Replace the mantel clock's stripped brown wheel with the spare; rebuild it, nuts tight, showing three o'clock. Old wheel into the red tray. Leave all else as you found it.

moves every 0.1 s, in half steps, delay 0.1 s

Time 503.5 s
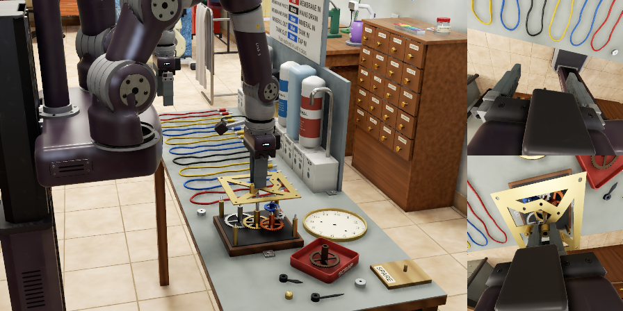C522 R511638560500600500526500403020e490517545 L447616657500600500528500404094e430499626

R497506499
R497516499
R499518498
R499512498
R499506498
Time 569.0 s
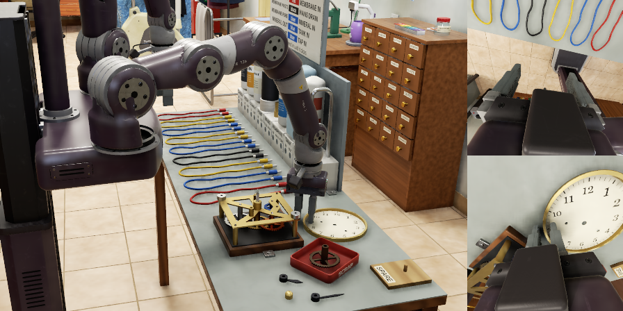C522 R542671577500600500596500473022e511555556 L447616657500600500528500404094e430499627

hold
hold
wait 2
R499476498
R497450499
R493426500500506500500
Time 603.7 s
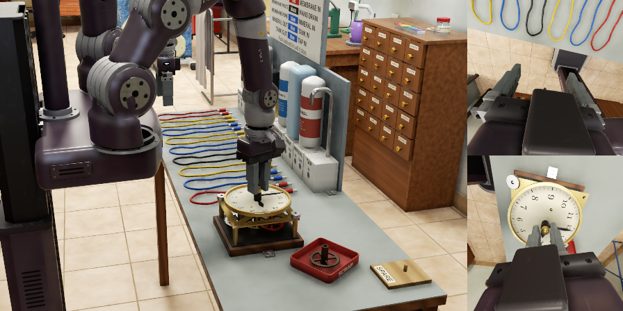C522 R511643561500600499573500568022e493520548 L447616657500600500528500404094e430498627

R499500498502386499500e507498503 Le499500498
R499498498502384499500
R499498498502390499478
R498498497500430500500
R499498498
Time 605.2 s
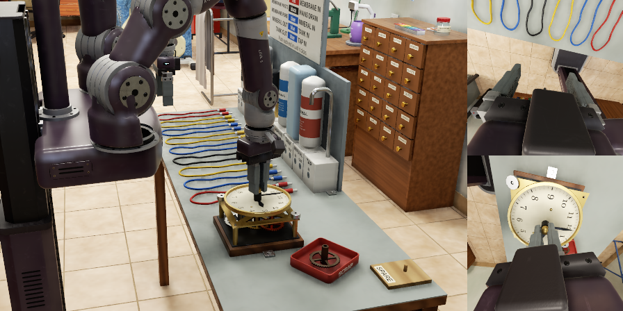C522 R511643560500600500587500550014e494519548 L447616657500600500528500404094e430499627

R499498498500618500500
R499498498500616500500
R499498498500614500500
R499498498500616500500
R499498498500616500500
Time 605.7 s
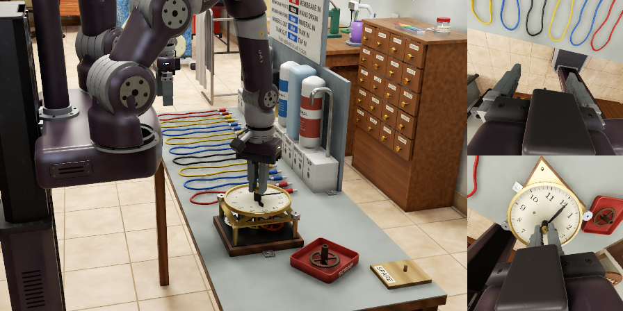C522 R511643560500600500586500449014e493520548 L447616657500600500528500404094e430499627

R499498498500618500500
R499498498499618498500
R499498498499616498500
R499498498500616500500
R499498498500616500500
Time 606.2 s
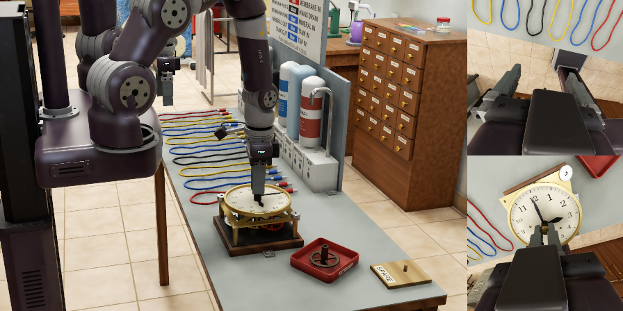C522 R511643560500600500497500400014e493520548 L447616657500600500528500404094e430499627

R499498498500616500500
R499498498499616498500
R499498498499614498500
R499498498500616500500
R499496498502616499500
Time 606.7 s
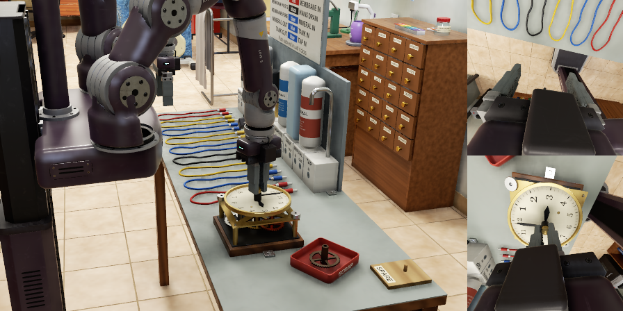C522 R511643560500600500412500453014e493520548 L447616657500600500528500404094e430499627

R499496498500616500500
R499496498499616498500
R499496498499608498500
R499496498500568500500
R499496498500526500500
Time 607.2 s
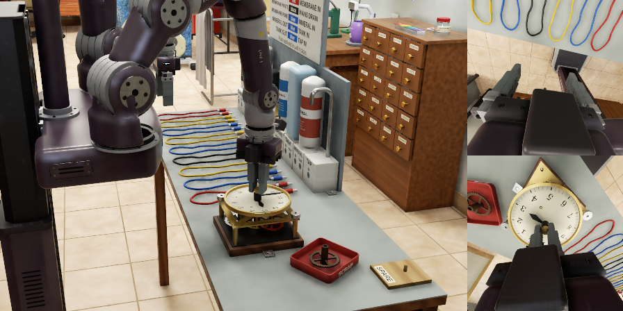C522 R511643560500600500413500549014e493520548 L447616657500600500528500404094e430499627

hold
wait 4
R498494497
hold
hold
R498494497500500500514
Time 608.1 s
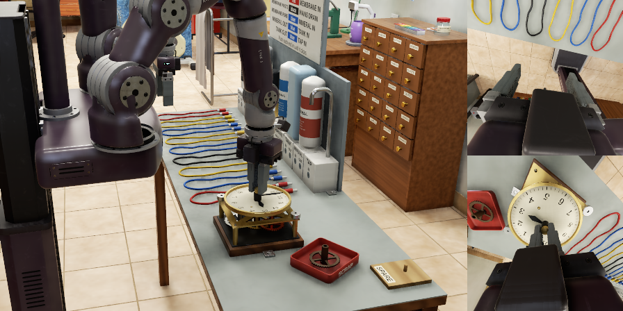C522 R511643560500600500415500553014e493520547 L447616657500600500528500404094e430499627

R498494497500500500508
hold
R499500498
R500500500500476500500
R499500498500430500500
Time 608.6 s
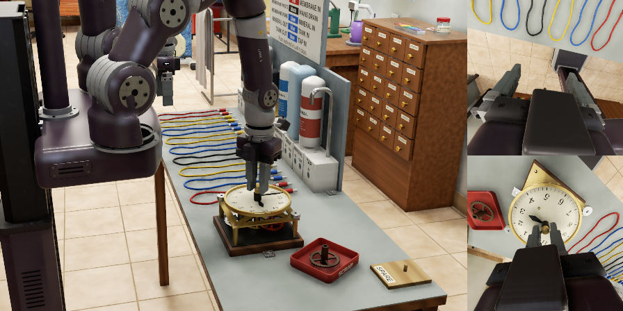C522 R511642560500600500415500553022e493519547 L447616657500600500528500404094e430499627

R498498497502396499500
R498498497502386499500
R499498498500384500500
R499498498500382500500
R499498498500384500500
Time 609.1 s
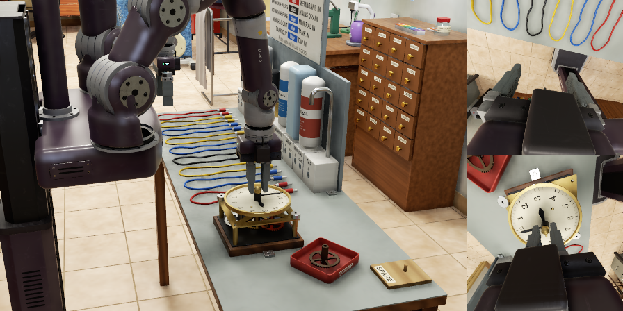C522 R511642560500600500404500471022e493519547 L447616657500600500528500404094e430499627

R499500498500384500500
R499500498501384502500
R499498498501384502500
R499498498500384500500
R499498498500384500500
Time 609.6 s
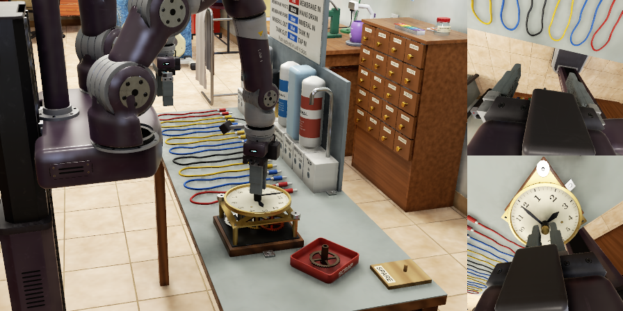C522 R511642560500600500478500403022e493519547 L447616657500600500528500404094e430499627

R499498498500382500500
R499498498500384500500
R498500497500384500500
R499498498500384500500
R499498498500384500500
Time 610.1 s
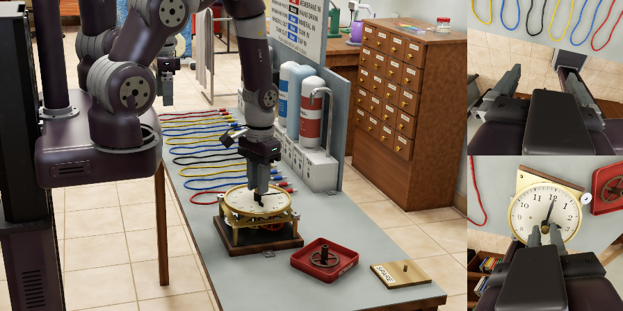C522 R511642560500600500574500433022e493520547 L447616657500600500528500404094e430499627

R499498498500384500500
R499500498500384500500
R499498498500384500500
R499498498500384500500
R499498498500382500500
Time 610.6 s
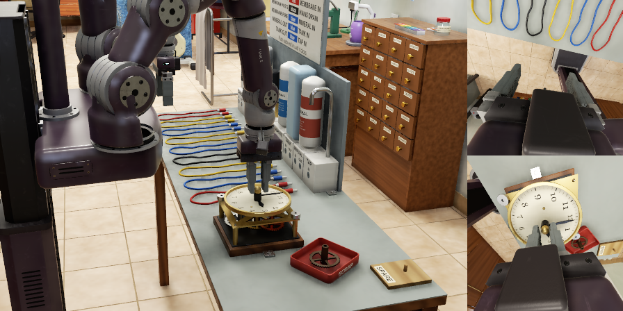C522 R511642560500600500595500531022e492520547 L447616657500600500528500404094e430499627

R498500497501382502500
R498498497501384502500
R499498498502384499500
R499498498502384499500
R499498498500410500478
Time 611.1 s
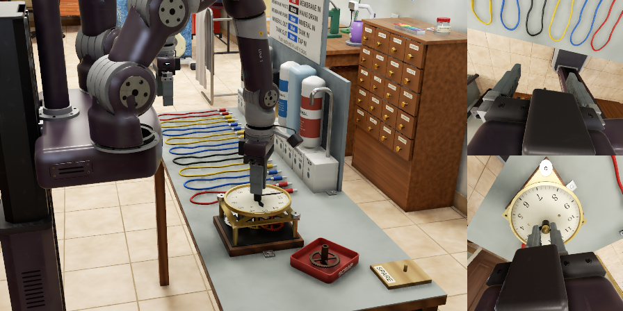C522 R511642560500600500519500598022e492519547 L447616657500600500528500404094e430499627

R499498498500454500500
hold
hold
R498500497500526500500
R498500497500570500500
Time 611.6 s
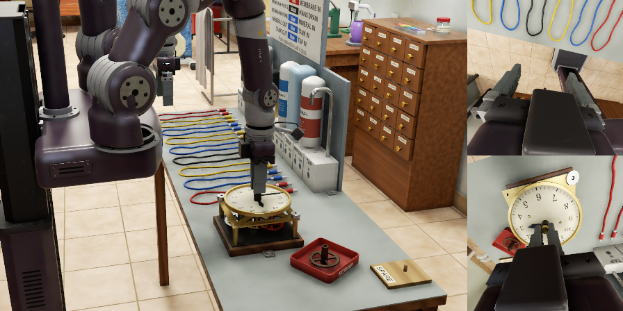C522 R511642560500600500478500597014e492519547 L447616657500600500528500404094e430499627

R498498497500604500500
R498498497500616500500
R498498497500616500500
R498498497500616500500
R499498498500616500500
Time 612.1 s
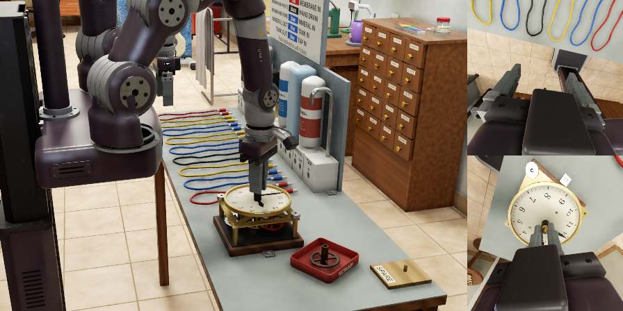C522 R511642560500600500559500581014e492519547 L447616657500600500528500404094e430499627

R499498498500616500500
R499498498499616498500
R499498498500616500500
R499498498500616500500
R499498498500616500500
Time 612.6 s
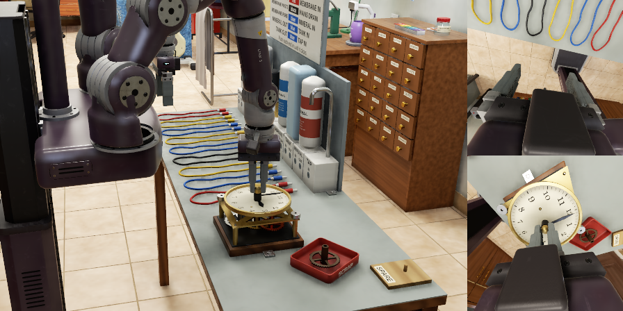C522 R511642560500600500599500488014e492520547 L447616657500600500528500404094e430499627

R499498498500616500500
R499498498500616500500
R499498498500616500500
R499498498500616500500
R501498497500616500500
